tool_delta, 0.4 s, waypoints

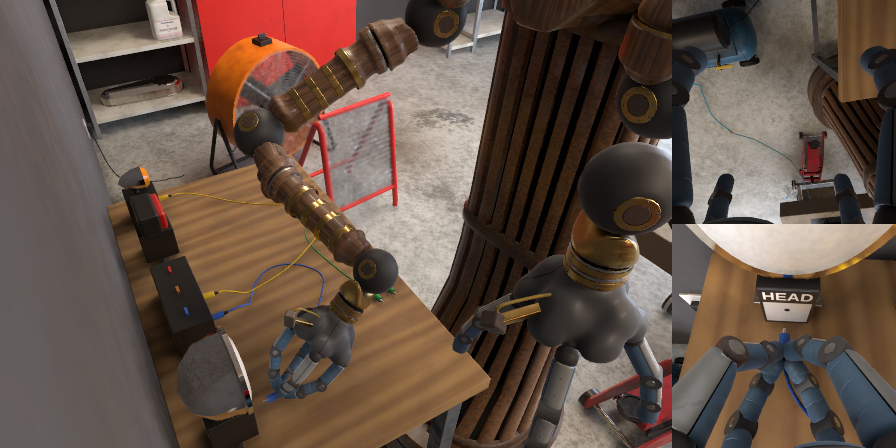R -109 838 541, -61 70 -37, 6 50 86, 5, tips 0 -12 178, 12 0 177, 1 12 177, -12 -1 178. L 257 544 364, 1 100 0, -89 0 45, 195, tips 0 110 179, 110 0 179, 0 -110 179, -110 0 179. Camera 898, -1 63 77, 100 1 0

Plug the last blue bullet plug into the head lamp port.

R502498502501502500495t500503498i495501498m498494497r506501497 L500500500
